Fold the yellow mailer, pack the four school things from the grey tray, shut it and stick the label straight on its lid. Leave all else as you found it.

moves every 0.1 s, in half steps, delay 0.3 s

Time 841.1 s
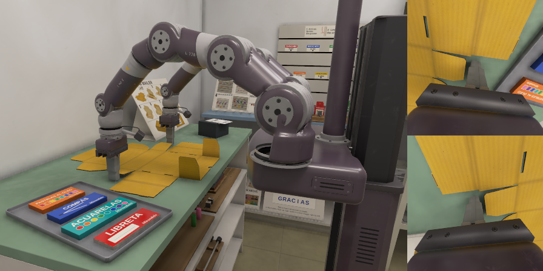C514 R464588555500600500469500405000e512488524 L433587459500600500469500405000e481487432

R491456463 L512454536
R488470455 L515468543
R486486450 L517486547
R483500447 L518502551
R483508447 L518510551
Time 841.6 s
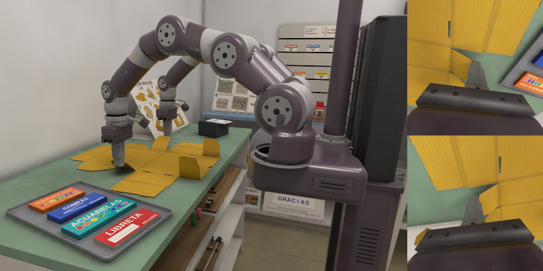C514 R462577548500600501469501405000e513480518 L436576466500600499469499405000e485482435

R485512448 L518514551
R486516450 L519516546503500501500
R486528454 L517534543
R488540464 L514544535
R494536474 L510538524
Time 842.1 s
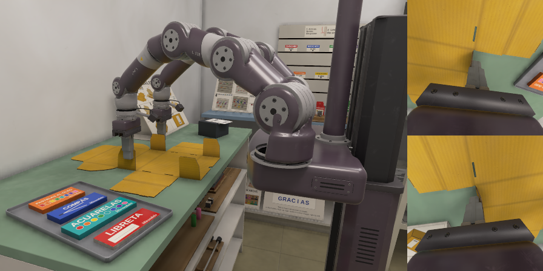C514 R458578534500600500469501405000e510480511 L440576480500600500469500405000e487487442

R498524486 L506526510500500500500
R501512491 L503512503
hold
hold
R506454498 L504456500503502503500
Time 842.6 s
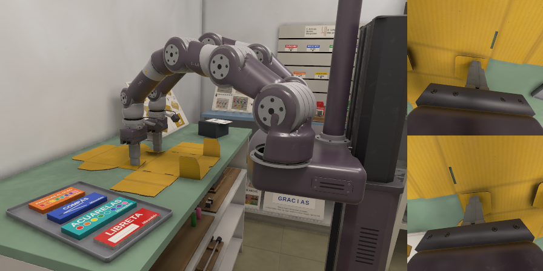C514 R455586527500600500469500405000e507485509 L442585487500600500469500405000e487494447

R514410503 L509412496507502506500
R535402518500502500500 L519402471503500503500
R560422532500502500510 L530420441499500496510
R579452546500500500507 L533450416496500495507
R589482555499500498530 L533482400496500495530
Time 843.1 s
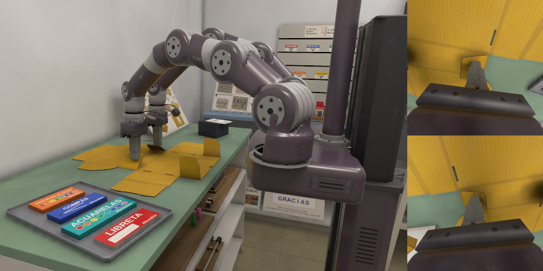C514 R457575528500600500469500405000e513475508 L443574486497600503468502405000e491482443

R588506564497500499500 L528508394500500496500
R582524570496500500540 L521524392503500497540
R577536573496500500529 L516534394503500497529
R571544570496500500522 L514544400503500497512
R551554553498500501500 L510554427
